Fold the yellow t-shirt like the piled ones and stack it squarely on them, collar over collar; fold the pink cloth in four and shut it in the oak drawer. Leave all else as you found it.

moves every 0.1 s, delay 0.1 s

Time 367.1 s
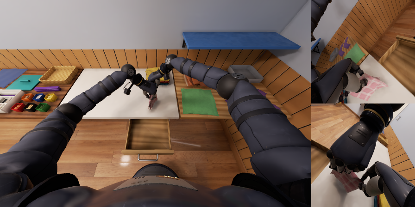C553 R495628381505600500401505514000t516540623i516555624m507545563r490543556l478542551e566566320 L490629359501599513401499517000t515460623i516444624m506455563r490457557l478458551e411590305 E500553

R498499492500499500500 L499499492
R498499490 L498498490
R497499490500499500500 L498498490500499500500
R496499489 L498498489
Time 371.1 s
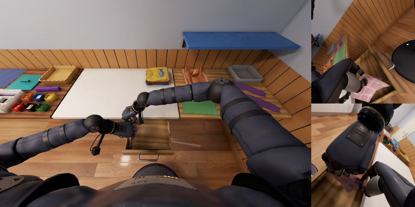C553 R461647324505600500400505497000t516540623i516555624m507545563r490543556l478542551e557572320 L461647302499599513400500497000t515460623i516444624m506455563r490457557l478458551e370587258 E500553

R498511500e495505499 L498510499
R498510499 L498510500
R499508499 L499509500
R500505500
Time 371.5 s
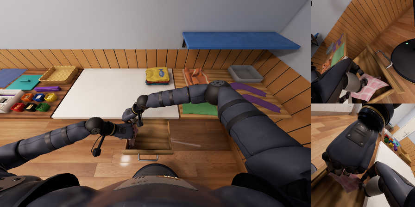C553 R460651324505600500400505497000t516540623i516555624m507545563r490543556l478542551e556574319 L460652302499599513400500497000t515460623i516444624m506455563r490457557l478458551e371588257 E500553

hold
R500500500
hold
hold
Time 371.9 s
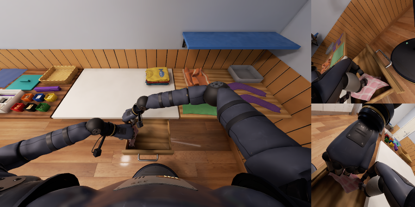C553 R460652324505600500400505497000t516540623i516555624m507545563r490543556l478542551e556574319 L460652302499599514400500497000t515460623i516444624m506455563r490457557l478458551e371588257 E500553

hold
hold
hold
hold
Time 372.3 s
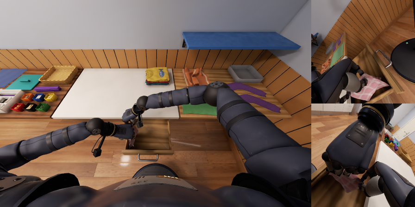C553 R460652324505600500400505497000t516540623i516555624m507545563r490543556l478542551e556574319 L460652302499599513400500497000t515460623i516444624m506455563r490457557l478458551e371588257 E500553

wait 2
R501502500 L501503500
R503505500 L503506500
R505507500 L504507500
R505508501 L505507500
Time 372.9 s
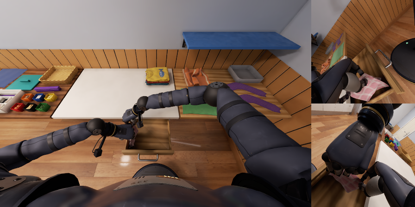C553 R461654324505600500400505497000t516540623i516555624m507545563r490543556l478542551e556575319 L461654302499599513400500497000t515460623i516444624m506455563r490457557l478458551e372590257 E500553

R505508500 L506508500499500499500
R506508500500499501500 L506508500
R507507500 L507507500
R508507501 L509506500
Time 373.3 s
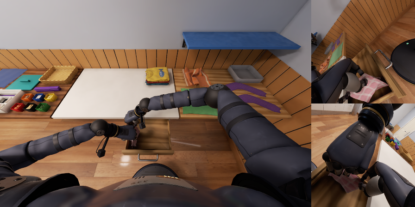C553 R463657325504600500400504497000t516540623i516555624m507545563r490543556l478542551e558578318 L463657302500599512400501497000t515460623i516444624m506455563r490457557l478458551e374593258 E500553

R510507500 L510506500
R511506500 L510506500
R512505500 L512506500
R513505500 L513506500
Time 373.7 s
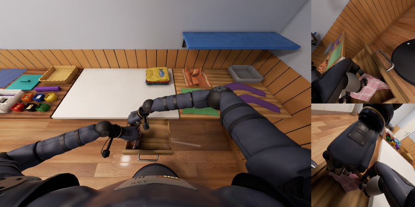C553 R467660325504600500400504496000t516540623i516555624m507545563r490543556l478542551e562579317 L468660302500599513400501497000t515460623i516444624m506455563r490457557l478458551e377597260 E500553

R514506500 L514505500
R515506500e511498499 L515505500
R515506500 L515505500
R514506500 L515506500
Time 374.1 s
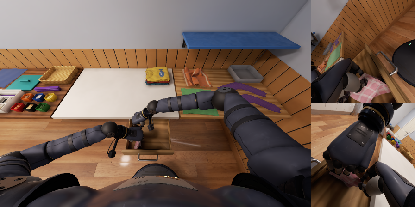C553 R473662325504600500400504496000t516540623i516555624m507545563r490543556l478542551e567579317 L474662302500599512400501497000t515460623i516444624m506455563r490457557l478458551e381602262 E500553

R514507500 L514507499
R514508500 L513508500
R514509500 L513509500
R513509499 L514509500
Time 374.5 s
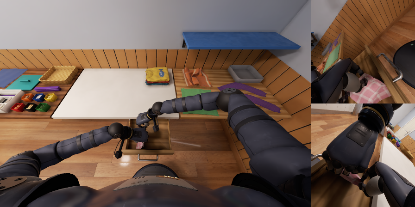C553 R479666325504600500400504497000t516540623i516555624m507545563r490543556l478542551e572580315 L480666303500599512400501497000t515460623i516444624m506455563r490457557l478458551e386607263 E500553

R513510500 L513509499
R513510500 L513509499
R513510500 L513510500
R513510500 L513510500
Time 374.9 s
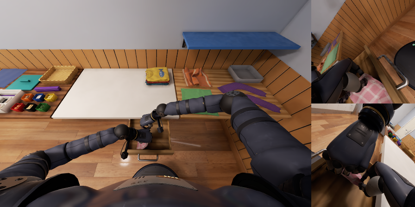C553 R485670325504600500400504497000t516540623i516555624m507545563r490543556l478542551e575582313 L485670302500599512400501497000t515460623i516444624m506455563r490457557l478458551e391612264 E500553

R512510500 L513510500
R512510500 L512509500
R512509500 L512509500
R512509500e506501498 L512509500
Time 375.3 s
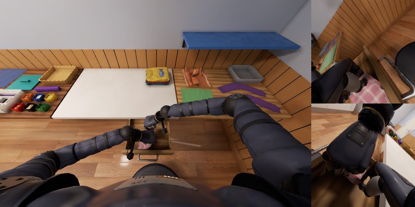C553 R490674325504600500400504497000t516540623i516555624m507545563r490543556l478542551e579584311 L491674302500599512400501497000t515460623i516444624m506455563r490457557l478458551e397615265 E500553

R512509500 L511509500
R511508500 L512508500
R511508500 L511508500
R510508500 L511508499
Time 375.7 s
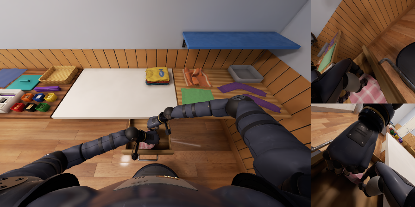C553 R495678325504600500400504496000t516540623i516555624m507545563r490543556l478542551e581585310 L496678303500599512400501497000t515460623i516444624m506455563r490457557l478458551e401618265 E500553

R510508500 L510508499
R509508500 L509507500
R509507500 L508507500
R508506500 L508506500
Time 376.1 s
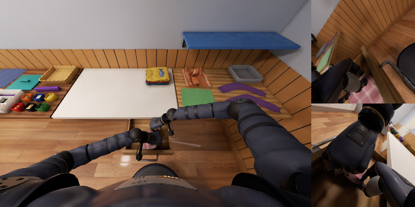C553 R499681325504600500400504497000t516540623i516555624m507545563r490543556l478542551e584587308 L500681303500599512400501497000t515460623i516444624m506455563r490457557l478458551e405620266 E500553

R508506500 L507506500
R507506500 L507505500
R506505500 L506505500
R505504500 L505504500
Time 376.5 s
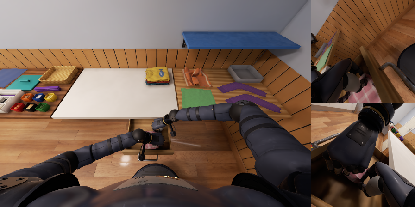C553 R503684325504600500400504497000t516540623i516555624m507545563r490543556l478542551e585588307 L503683303500599512400501497000t515460623i516444624m506455563r490457557l478458551e408622266 E500553

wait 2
L500500500
hold
Ll500500501
Rt501507498i501494498m500500502r500499502l500499501 L500501500t501500500i500501500m500500502r500500502
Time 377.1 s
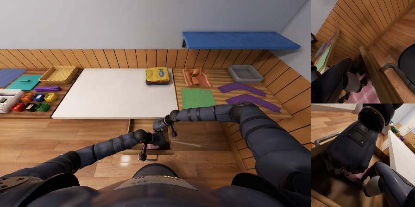C553 R504684325504600500400504497000t516540623i516555624m507545563r490543556l478542551e586589306 L504684303500599513400501497000t515460623i516444624m506455563r490457557l478458551e409622266 E500553

R501500500t500495500i500504500m500500505r500499504l501498505 Lt500508501i499494501m500500504r501503504l501502505
R501501500t500488501i499511501m500498508r501497507 L501501500t500513501i499489501m500501508r500501504l501502507
Rt499486502i498513502m499499509r500499507l501498506 L501501500t500513501m500501505r500501503l500501504
R501501499500501499500t499490501r500499505l500499504 Lm500500503r500500502l500500502
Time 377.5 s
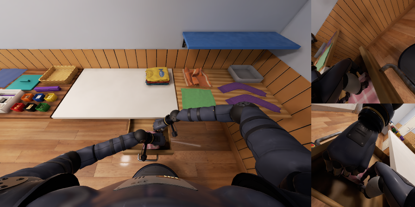C553 R504685325504600500400504497008t515530624i516564625m507543571r490540563l479539556e586589306 L504685303500599512400501497010t515471624i515435625m507456570r490459561l478460557e409622266 E500553

R501501499i499503501m500500502r500500502l500499502 L500501500m500500502r500500502l500500502
Rt500499500m500500501r500500502l500500501 Lt500501500r500500502
R500501500m500500501r500500501 L501501499500500501500m500500502r500500502
L501501499m500500502r500500502
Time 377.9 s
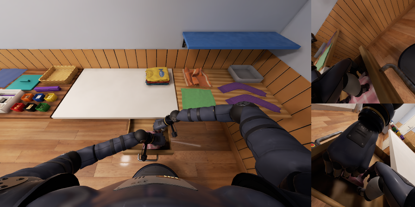C553 R504685325505600500400505497014t515526624i515568626m506543574r490540566l478539559e586589306 L505685303500599513400500497014t515474625i515433625m507456572r490459564l478460559e410622266 E500553

R501501500 L501501500r500500502
R503500500 L502500500
R504500500 L504500500l501501500
R505499500 L505499500
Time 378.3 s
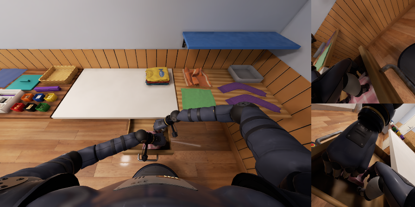C553 R505685325505600500400505497014t515526624i515568626m506543574r490540566l478539559e587589306 L505686303499599513400500497014t515474625i515433625m507456574r490459566l478461559e411623266 E500553

R506498499 L506498500
R506497500 L507497500
R505497500 L506497500
R505496500 L505496500
